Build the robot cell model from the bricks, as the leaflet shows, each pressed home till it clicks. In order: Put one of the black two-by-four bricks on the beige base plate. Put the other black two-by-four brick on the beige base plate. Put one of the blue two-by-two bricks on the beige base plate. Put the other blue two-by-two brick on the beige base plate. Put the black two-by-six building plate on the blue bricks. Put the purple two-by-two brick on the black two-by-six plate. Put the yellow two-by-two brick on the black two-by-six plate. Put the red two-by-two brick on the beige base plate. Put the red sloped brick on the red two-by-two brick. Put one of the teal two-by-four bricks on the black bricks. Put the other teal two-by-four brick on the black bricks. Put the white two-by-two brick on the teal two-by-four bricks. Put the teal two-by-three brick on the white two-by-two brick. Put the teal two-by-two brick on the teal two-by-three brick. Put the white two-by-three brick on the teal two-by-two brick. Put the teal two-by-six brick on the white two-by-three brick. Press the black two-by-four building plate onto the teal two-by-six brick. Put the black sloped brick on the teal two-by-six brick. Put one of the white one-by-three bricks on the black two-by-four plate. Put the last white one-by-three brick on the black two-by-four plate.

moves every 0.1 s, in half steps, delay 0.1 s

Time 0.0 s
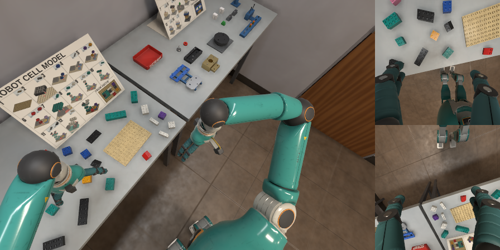C563 R532661308500600500421500439126t500425646i512574647m488574647e602620323 L436668273500600500579500561126t500575645i512426647m488426647e433622199

hold
R500494500e497504505 L500494500
R500482498e491510514 L502480498e489508504
R500466498e488504518 L502466498502500500500e484506507
R500454498502500502500e487492513 L498454500e490490506
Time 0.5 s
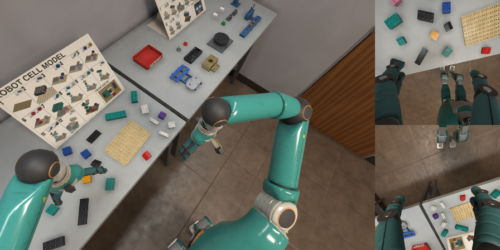C563 R532657308500600500421500439126t500425646i512574647m488574647e600621326 L437664272500600501579499561126t500575645i512426647m488426647e431622200

R501442496e486482507 L500440498e498476508
R503444497e487478503 L502440498502500502500e503472507
R502452498e492474498 L502450498e505470503
R500460500e495474497 L502460500e506470501
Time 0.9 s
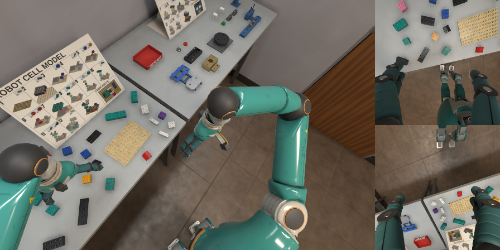C563 R532644307499600501420500439126t500425646i512574647m488574647e598616326 L437651272499600502579500561126t500575645i512426647m488426647e432616201

R500464500e497472495 L500464498e508470502
R500464500502500500500e500470492 L500462500e510468500
R500472498e502476492 L500472500e508474500
R500472498e499478494 L500470500e510472500
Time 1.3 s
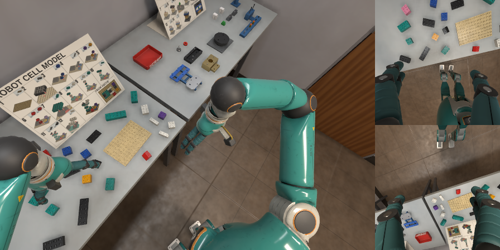C563 R533637307499600502421500439126t500425646i512574647m488574647e597610325 L437643272499600502579500561126t500575645i512426647m488426647e433610201

R500474500e498482491 L502474500e512476501
R500476502498500500500e496486491 L500478502e514480503
R497480503498500500500e497488487 L497482503498500500500e519480504
R494500507497500497500e494502490 L497504505497500497500e515494507
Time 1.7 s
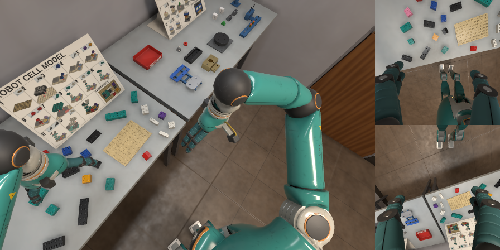C563 R532631308499600501421500439126t500425646i512574647m488574647e597607323 L437637272499600501579500561126t500575645i512426647m488426647e437605202

R497510505e494510499 L497514505e505506507
hold
R500498500500500500500 L500498500500500500500
hold
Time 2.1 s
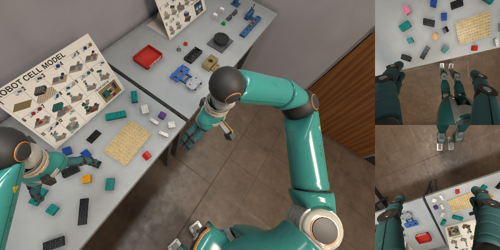C563 R532633308500600499421500439126t500425646i512574647m488574647e596609323 L436640273501600500579500561126t500575645i512426647m488426647e437606203

Lt500499500i500501500m500501500
R513498495500502500500e517492498 L497504495500496500500t500491500i500509500m500509500
R533498491502506500500e540480495 L489518487500490500500t500488500i500512500m500512500e495494478
R562498490502512500500e576468489 L482536473500480500500t500489500i500511500m500511500e487500460
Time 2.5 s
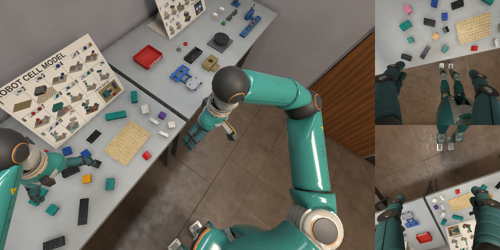C563 R535632307500600500419500441126t500425646i512574647m488574647e600606322 L435641271501600500577500564116t500567646i512434647m488434647e437605201

R592498490500518500500e610462476 L474554459502468500500t500492500i500511500m500511500e477514448
R612496503500522500500e628472468 L468568450502460500500t500493500i500511500m500511500
R618496523500524500500 L463574446500458500500t500494500i500511500m500511500
R617500543500526500500 L460582444498456500500t500494500i500511500m500511500
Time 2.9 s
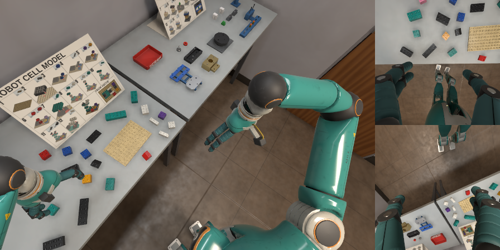C563 R558632308500600500411500455126t500425646i512574647m488574647e626602316 L429656261500600500557500582094t500558646i512447647m488447647e432610188

R612498556500524500500 L460580444500454500500t500493500i500511500m500511500
R603498560500524500500 L460580444500454500500t500493500i500511500m500511500
R589498559500522498500 L462580444500456500500t500492500i500504500m500504500
R568498551500516498500 L460582444500456500500t500492500i500505500m500505500
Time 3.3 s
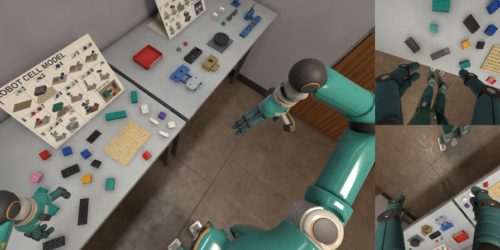C563 R581632321499600500404499471126t500425646i512574647m488574647e646605307 L420674248500600500525500597074t500550646i512458647m488458647e429616175

R545500537500510498500 L460580444500454500500t500491500i500504500m500504500
R524500522502506498500 L460582444500454500500t500496500i500500499m500500499
L461580446502456500500t500493499i500508499m500508499
L465574449502458500500t500497500i500501500m500501500
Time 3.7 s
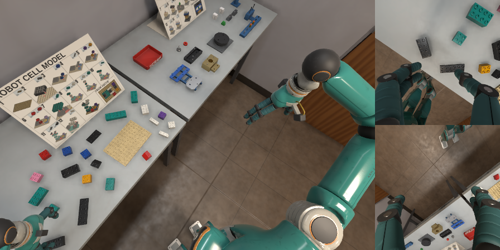C563 R587632326500600501403500476126t500425646i512574647m488574647e650606304 L412692236500600500491500600064t500542646i512461646m488461646e428621164

R500500500500500500500 L467564456500464500500t500492499i500507500m500507500
L477546468500474500500t500499500i500498500m500498500
R500500500 L485532478500482500500
L491518488500490500500i500497500m500497500
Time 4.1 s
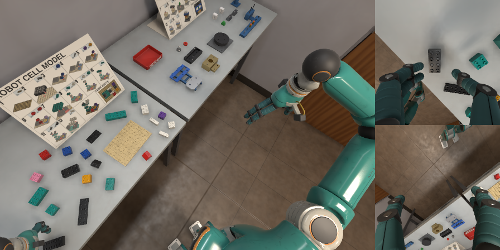C563 R587632326500600500403500476126t500425646i512574647m488574647e650606304 L406703228500600500469500595057t500538645i512464646m488464646e429624160

L497506495
hold
hold
hold
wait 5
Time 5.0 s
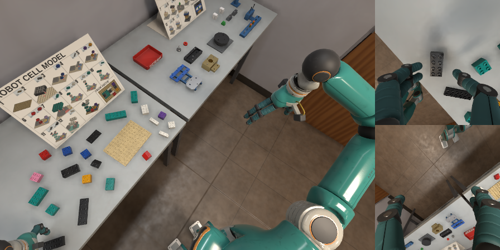C563 R587632326500600500403500476126t500425646i512574647m488574647e650606304 L406704227500600500468500595059t500539646i512463646m488463646e429625160

hold
L500520498t500495500i500505500m500505500
L503540497500498502500
L503542497t500495500i500505500m500505500
L500532498t500495500i500505500m500505500
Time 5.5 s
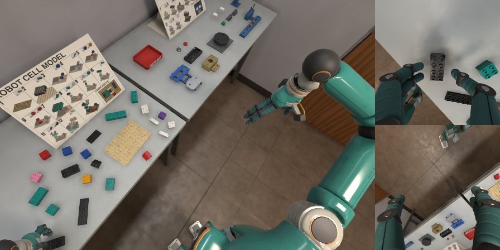C563 R587632326500600500403500476126t500425646i512574647m488574647e650606304 L406710227500600500467500594051t500534646i512467646m488467646e428627160

L498518500t500495500i500505500m500505500
L500508500t500495500i500505500m500505500
Lt500495500i500505500m500505500
Lt500495500i500505500m500505500
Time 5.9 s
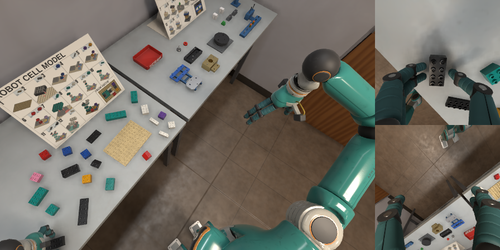C563 R587632326500600501403500476126t500425646i512574647m488574647e650606304 L406713227499600500467500594040t500529646i512472647m488472647e428628161

Lt500495500i500505500m500505500
Lt500495500i500505500m500505500
Lt500495500i500505500m500505500
Lt500495500i500505500m500505500
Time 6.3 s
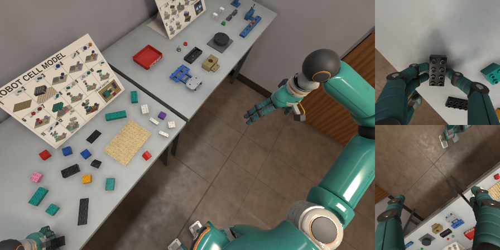C563 R587632326500600501403500476126t500425646i512574647m488574647e650606304 L406713227499600500467500594029t500524646i512477647m488477647e428628161

Lt500494498i500504499m500504499
Lt500482492i500513495m500513495
Lt500470485i500522491m500522491
Lt500468483i500525489m500525489
L500496500i500526489m500526489
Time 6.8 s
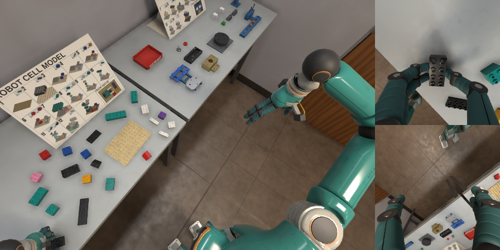C563 R587632326500600500403500476126t500425646i512574647m488574647e650606304 L406713227499600500467500594025t500521645i512478646m488478646e428628161

L500476500
L503454503500506500500
L516446512500524500500
L530450523500542500500
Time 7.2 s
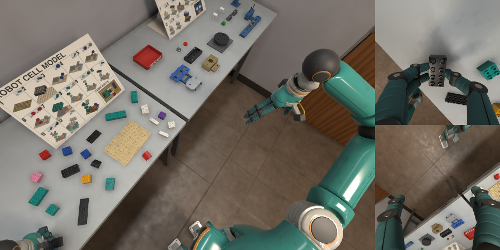C563 R587632326500600501403500476126t500425646i512574647m488574647e650606304 L407706227499600500471500596025t500520644i512478646m488478646e429625160

L536468531500554500500
L541484536500560500500e497496522
L543494535498564500500e497496530
L541494534498562500500
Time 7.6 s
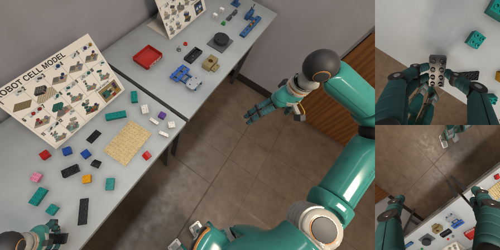C563 R587632326500600500403500476126t500425646i512574647m488574647e650606304 L415700234499600500513500599025t500520644i512478646m488478646e428624164

L541494534500562500500
L543496535500562500500
L541492534500562500500
L543494535500562498500
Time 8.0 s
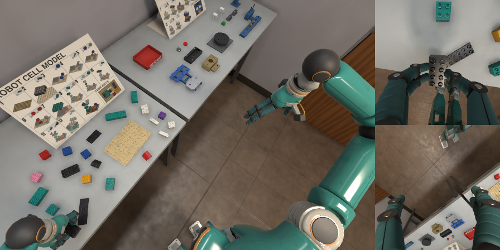C563 R587632326500600500403500476126t500425646i512574647m488574647e650606304 L424699242499600500557500582025t500520644i512478646m488478646e428625170

L541494534500562498500
L541494534500562500500
L541494534500562500500
L543494535500562500500
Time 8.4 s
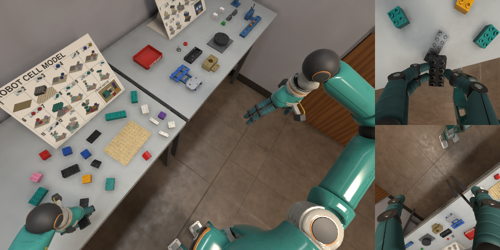C563 R587632326500600501403500476126t500425646i512574647m488574647e650606304 L434698250500600500589500546025t500520644i512478646m488478646e427626178

L541494534500562500500e503498540
L541494534500560500500
L540494532500556500500
L533494528500550500500
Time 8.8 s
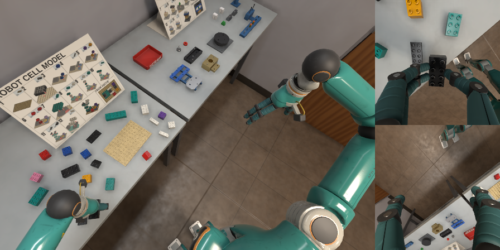C563 R587632326500600500403500476126t500425646i512574647m488574647e650606304 L443696257500600500600500502025t500520644i512478646m488478646e428627187

L524496520500538498500
L516498512500524498500
L507500506
L502500502
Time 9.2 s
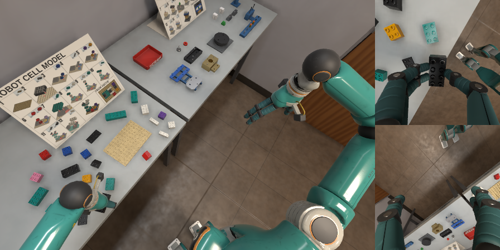C563 R587632326500600501403500476126t500425646i512574647m488574647e650606304 L448696261501600500597499477025t500520644i512478646m488478646e429627190

L500500500500500500500t500470485
hold
B501500499
B508497490
B521492474
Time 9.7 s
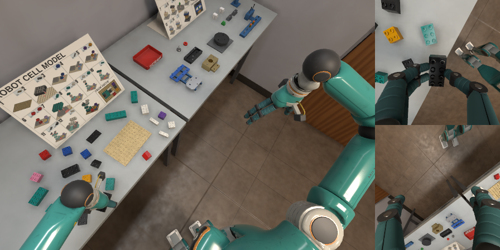C563 R588632326500600501403500477126t500425646i512574647m488574647e651606305 L448695263500600500597500475025t500520644i512478646m488478646e428627193

B535486458
B545481445
B551479438
B551479438
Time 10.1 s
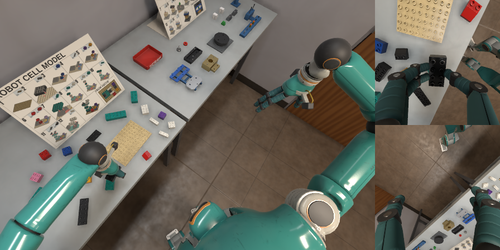C563 R602633341500600500400500493126t500425646i512574647m488574647e661606309 L454696300501600500592499461025t500520644i512478646m488478646e424627233

B546480442
B537484453
B524490469
L499498494502500500500 B510496486
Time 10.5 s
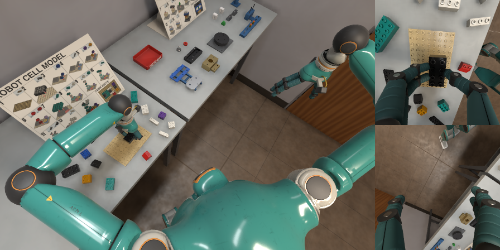C563 R618633352500600500400500508126t500425646i512574647m488574647e671606311 L466696333500600499585499448025t500520644i512478646m488478646e426627271

hold
hold
hold
hold
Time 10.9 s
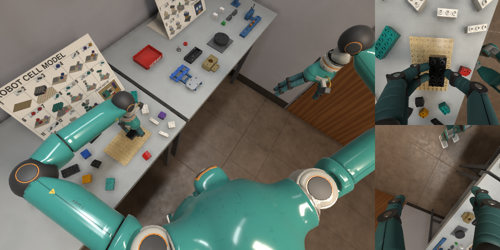C563 R618632350500600501400500508126t500425646i512574647m488574647e671606310 L466695332500600500585500447025t500520644i512478646m488478646e426627271

hold
hold
hold
hold
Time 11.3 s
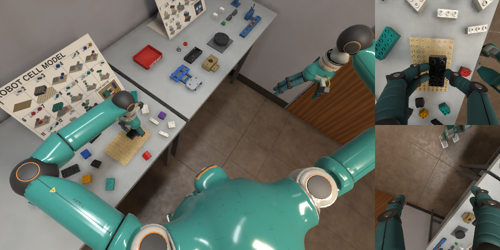C563 R618632351500600501400500508126t500425646i512574647m488574647e671606310 L466696333500600500585500447025t500520644i512478646m488478646e426627271

hold
L500522502
L499544504
L499548504
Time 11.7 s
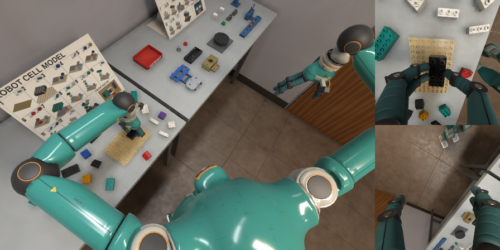C563 R618632351500600501400500508126t500425646i512574647m488574647e671606310 L466700333500600500585500447025t500520644i512478646m488478646e426630272

L501538504
L502524502
hold
Lt500471486i500527488m500527488
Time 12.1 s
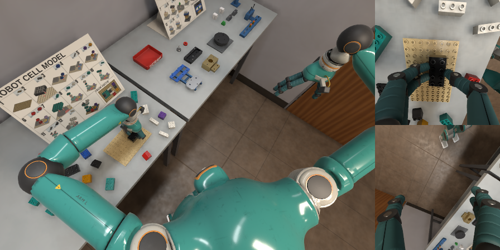C563 R618632351500600501400500508126t500425646i512574647m488574647e671606310 L466706334500600500585500447025t500520644i512478646m488478646e426632273

hold
hold
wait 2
L504508509502500502500
L511516517503500505500
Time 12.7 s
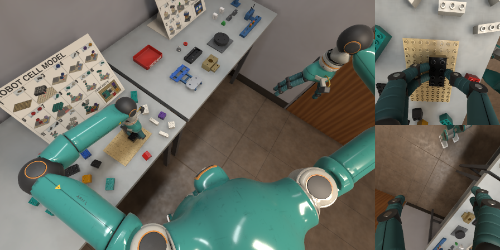C563 R618632351500600501400500508126t500425646i512574647m488574647e671606310 L466706334500600500585501447025t500521644i512479646m488479646e427633273

L511520513
L505518507502500502500
L501514504
L500508502
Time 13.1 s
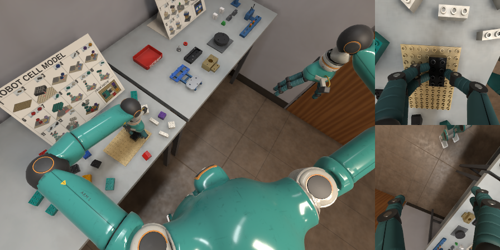C563 R618632351500600501400500508126t500425646i512574647m488574647e671606310 L467710337497600501585503447025t500521644i512479646m488479646e428635276

L500504500
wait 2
L502500500
L502500502
L498500502
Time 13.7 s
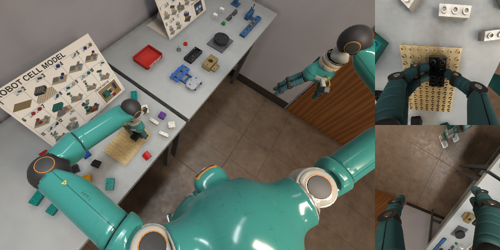C563 R618632351500600501400500508126t500425646i512574647m488574647e671606310 L467711337497600502585503447025t500521644i512479646m488479646e428635276

L496502499
L497502497
L501502496
L503502497
